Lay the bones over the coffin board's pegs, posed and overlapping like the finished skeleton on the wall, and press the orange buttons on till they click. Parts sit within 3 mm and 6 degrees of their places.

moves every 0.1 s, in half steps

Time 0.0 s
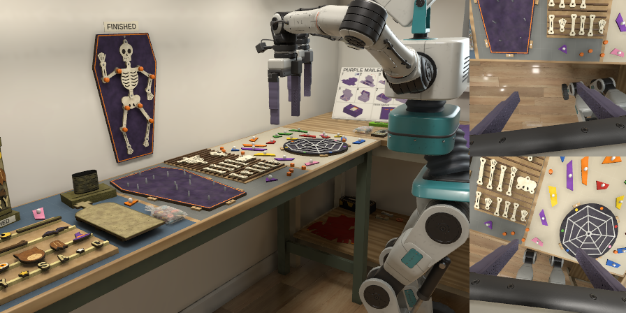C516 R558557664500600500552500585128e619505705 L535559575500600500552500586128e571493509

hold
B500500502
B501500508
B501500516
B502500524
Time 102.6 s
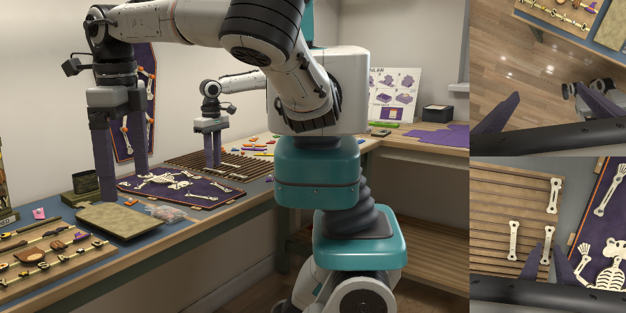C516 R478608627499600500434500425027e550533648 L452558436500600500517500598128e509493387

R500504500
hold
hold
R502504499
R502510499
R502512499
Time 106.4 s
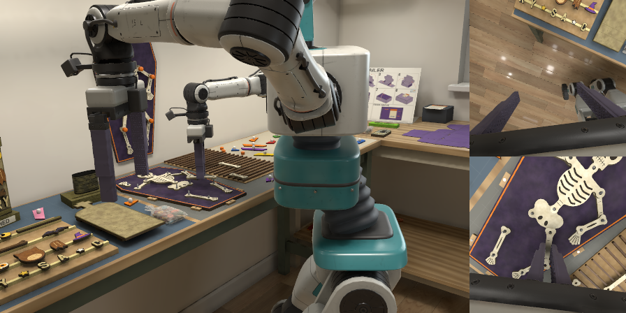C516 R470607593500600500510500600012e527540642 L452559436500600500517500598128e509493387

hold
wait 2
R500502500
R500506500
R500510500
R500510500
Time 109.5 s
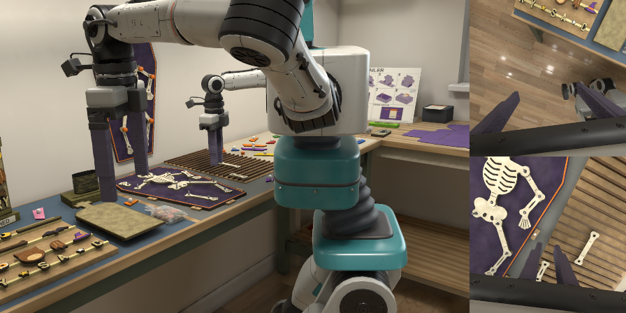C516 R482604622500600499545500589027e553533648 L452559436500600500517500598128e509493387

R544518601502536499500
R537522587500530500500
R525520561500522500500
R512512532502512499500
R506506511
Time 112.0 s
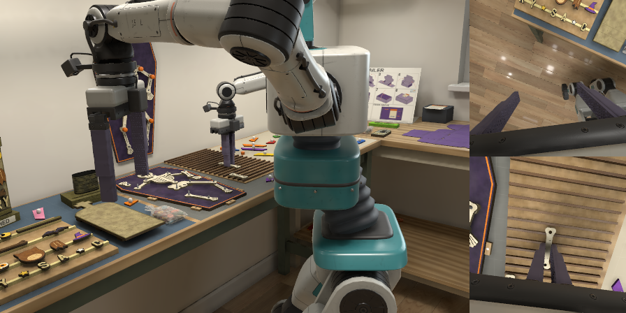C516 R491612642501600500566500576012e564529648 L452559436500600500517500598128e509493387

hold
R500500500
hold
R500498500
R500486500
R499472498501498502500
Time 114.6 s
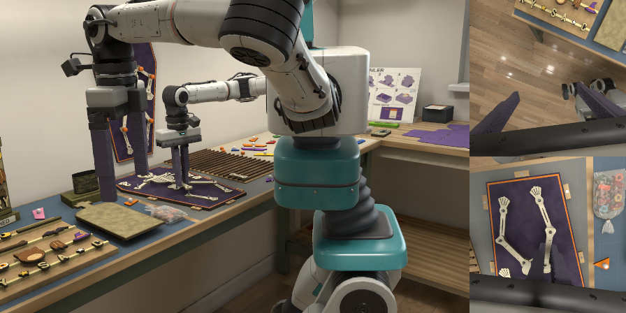C516 R456606576500600500418500443012e508542631 L452559436500600500518500598128e509493387

R498504496
hold
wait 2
R503502501
R503506501
R500508500
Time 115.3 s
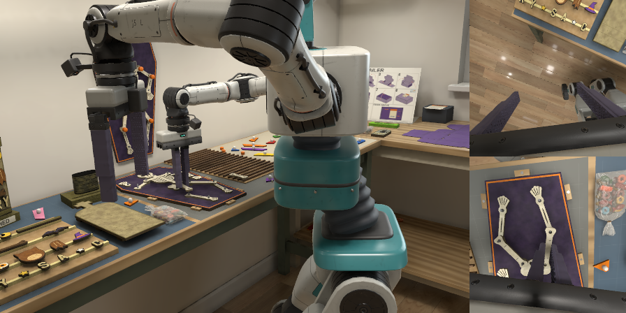C516 R457608576500600501418500443012e508542631 L452559436500600500517500598128e509493387

R500510500
R500512500
R500512500
R500510500
R500508500
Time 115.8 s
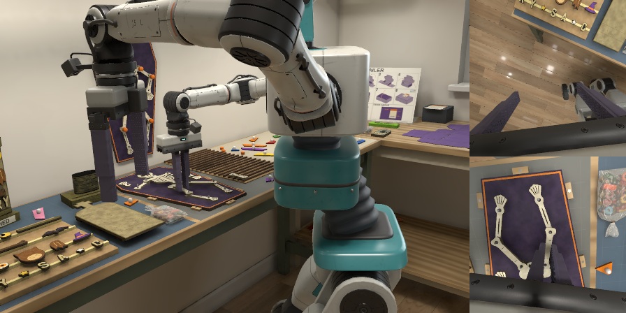C516 R457610576500600500418500443012e508543630 L452559436500600500517500598128e509493387

R500506500
hold
hold
hold
R500500500499500498510
R500500500499500498508
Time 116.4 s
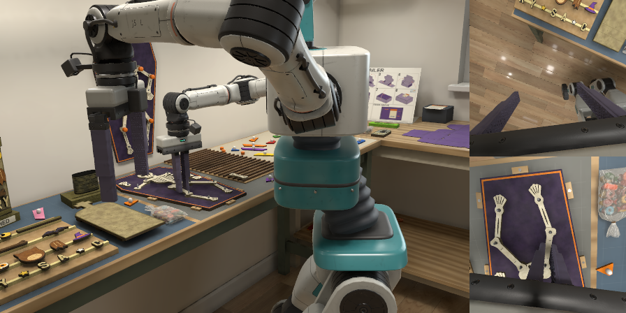C516 R457611576500600500418500443012e508544630 L452559436500600500517500598128e509493387

R500500500500500500500
hold
hold
hold
R500494500
R500480500
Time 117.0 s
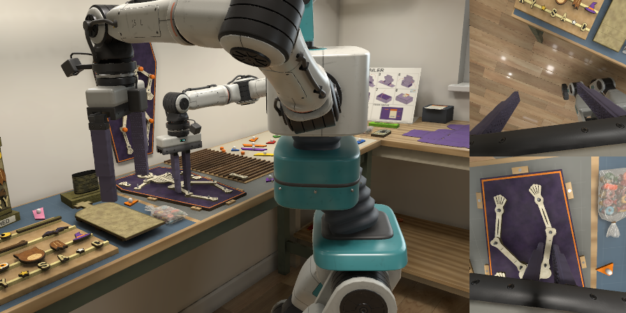C516 R457611575500600500418500443020e508543630 L452559436500600500517500598128e509493387

R508466507500498500500
R524462519500496500500
R546470537500492500500
R570486556500488500500e578480554
R586498570500486500508e600478558
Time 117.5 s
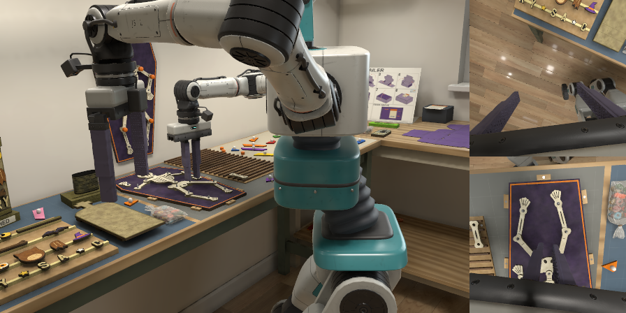C516 R466603583500600500421500438020e518539638 L452559436500600500517500598128e509493387

R594500575499484498500
R595506574499484498500
R596512576499484498500
R588518569501486497500
R574520558501488497500
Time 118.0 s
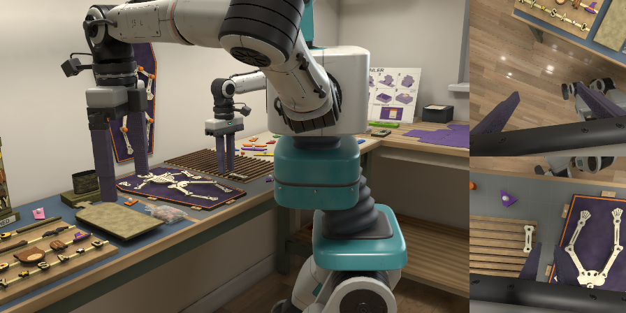C516 R492605603500600500431500427028e552533648 L452558436500600500517500598128e509493387

R552520543500490500500
R526514523
R509508509
hold
hold
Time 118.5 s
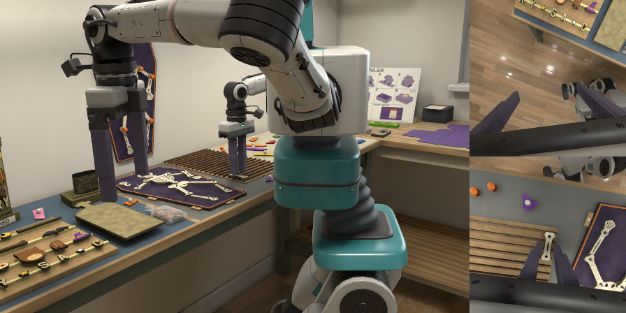C516 R499609609500600500435499424028e563530648 L452559436500600500517500598128e509493387

hold
R500504500
R502510499
R502514499
R502512499
R500508500
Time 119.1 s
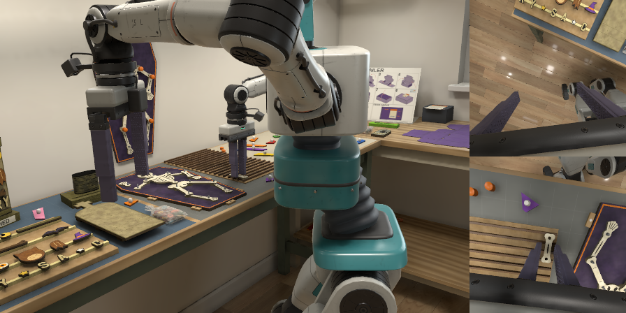C516 R500611609500600500434500424028e563530648 L452559436500600500517500598128e509493387

R500506500
hold
hold
R499500498500500500481
hold
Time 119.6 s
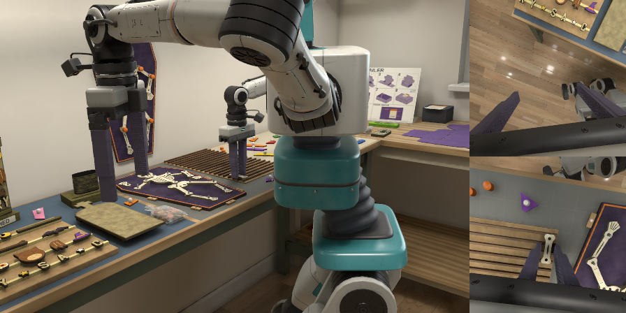C516 R499612609500600500434500424026e562530648 L452559436500600500517500598128e509493387

hold
hold
hold
hold
R500486500500500500495
R498472501
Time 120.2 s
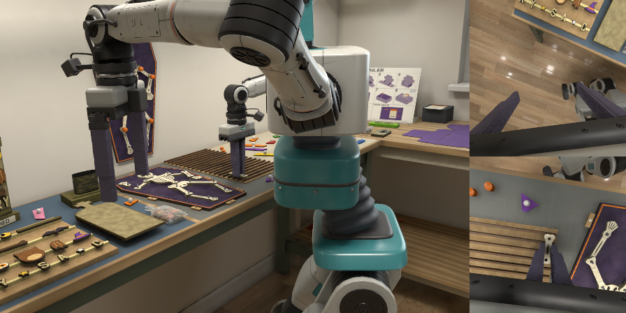C516 R499610609500600500434500424013e562530648 L452559436500600500517500598128e509493387

R488460499
R472458494
R442472488
R414490482
R396500478e387526487
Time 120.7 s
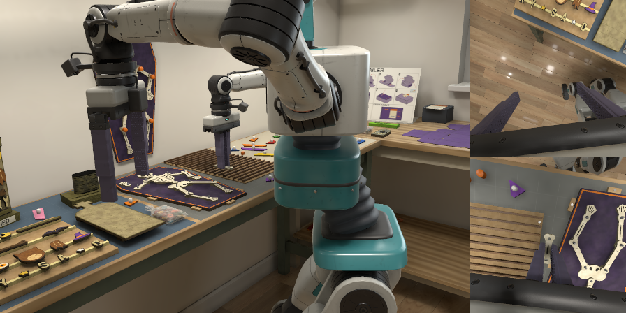C516 R487603607500600500435500424013e550533648 L452559436500600500517500598128e509493387

R388500475500498500500e385516479
R386500476e389516470
R386500476e396518462
R386500476e405512457
R383500475502498504500e405506448
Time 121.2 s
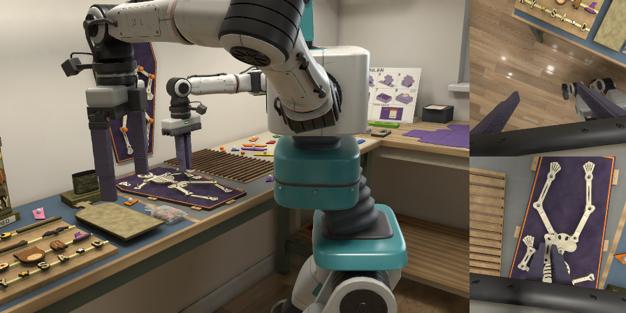C516 R453603599501600499435500424013e520538639 L452558436500600500518500598128e509493387

R384502477e408504440
R384504477e413502433
R387508478e418500426
R390514479501498502500
R405516482
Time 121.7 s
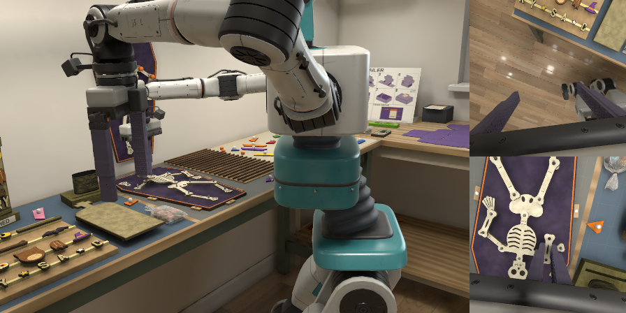C516 R423605593502600499436501423013e495538619 L452559436500600500517500598128e509493387

R425516487
R454512495
R479508500
R493504504
hold
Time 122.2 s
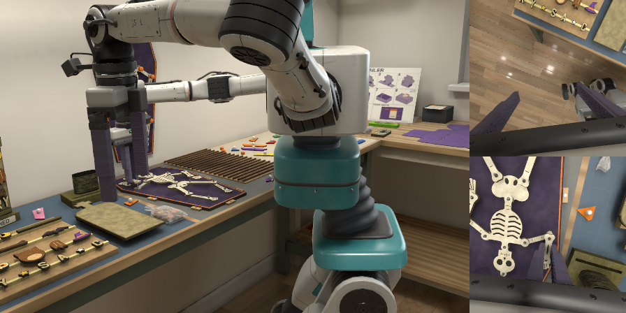C516 R415607591501600500437500423013e488538607 L452559436500600500518500598128e509493387

hold
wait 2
R502504499500498500500
R502506499
R501508502
R501510502
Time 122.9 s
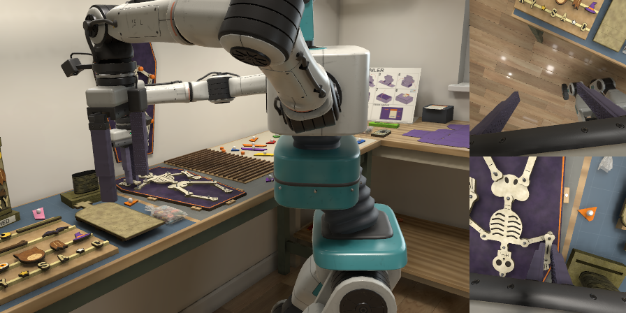C516 R415608591501600500437500422013e488539608 L452559436500600500517500598128e509493387

R500512500
R500512500
R499512498
R500508500
R500506500
